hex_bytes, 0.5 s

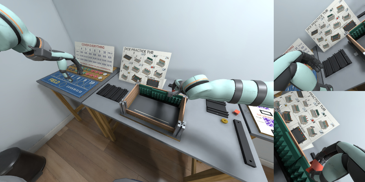R 201 352 374, 3 97 25, 11 -25 96, 17, tips 13 24 104, 21 54 105, 5 55 105. L -256 193 316, 0 100 0, -20 0 -98, 40, tips 13 -13 105, 20 -65 106, 6 -66 106. Base. Camera 515, -2 67 74, 100 3 0

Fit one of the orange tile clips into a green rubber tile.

A2B92F85372F76EA1FF788008008008008008008008008007FC8008018008008007F2800800800800800800800800800800800800
